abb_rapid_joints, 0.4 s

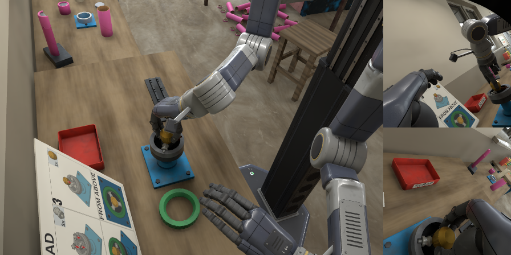R joints -53 25 8 76 -41 -106 93, 427 -6 136, 0 0 -100, 53 -85 0, 29, tips 16 25 124, 24 68 125, 6 68 125, -10 40 62, -21 39 56. L joints 41 12 17 75 80 -115 -87, 387 282 205, 32 -69 -65, -44 51 -74, 96, tips 15 26 114, 21 -121 115, 4 -121 116, -13 -121 112, -29 -118 92. Torso joints 728. Base. Camera 578 496 761, -26 -61 -75, -94 33 6
T_ROB_R: MoveAbsJ [-52.5,25.1,8.4,75.9,-41.2,-106.0,93.3], vmax, fine, tool0;
T_ROB_R: g_MoveTo 28.6;
T_ROB_R: Set_thumb [16.1,24.7,124.3];
T_ROB_R: Set_index [23.7,68.5,125.3];
T_ROB_R: Set_middle [5.7,68.2,124.9];
T_ROB_R: Set_ring [-9.7,40.2,61.9];
T_ROB_R: Set_little [-20.6,39.0,55.9];
T_ROB_L: MoveAbsJ [40.6,12.4,16.6,75.2,80.3,-115.0,-87.4], vmax, fine, tool0;
T_ROB_L: g_MoveTo 96.0;
T_ROB_L: Set_thumb [14.9,26.1,114.5];
T_ROB_L: Set_index [21.1,-120.8,115.0];
T_ROB_L: Set_middle [4.1,-121.1,116.2];
T_ROB_L: Set_ring [-12.8,-121.2,112.3];
T_ROB_L: Set_little [-28.6,-117.5,91.7];
Set_torso [728.2];
Set_base [0.0,0.0,0.0];

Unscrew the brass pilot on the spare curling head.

T_ROB_R: MoveAbsJ [-45.1,8.6,4.2,96.2,-28.0,-80.2,48.4], vmax, fine, tool0;
T_ROB_R: g_MoveTo 13.3;
T_ROB_R: Set_thumb [16.3,51.7,115.3];
T_ROB_R: Set_index [21.6,54.4,121.3];
T_ROB_R: Set_middle [5.8,57.7,120.5];
T_ROB_R: Set_ring [-9.6,41.1,57.5];
T_ROB_R: Set_little [-20.5,39.1,52.5];
T_ROB_L: MoveAbsJ [40.6,12.5,16.6,75.0,80.3,-115.0,-87.4], vmax, fine, tool0;
T_ROB_L: Set_thumb [15.1,27.0,113.9];
T_ROB_L: Set_index [21.6,-121.1,114.6];
T_ROB_L: Set_middle [4.1,-121.2,116.2];
T_ROB_L: Set_ring [-12.8,-121.3,112.3];
T_ROB_L: Set_little [-28.6,-118.0,92.2];
Set_base [0.1,0.0,0.0];
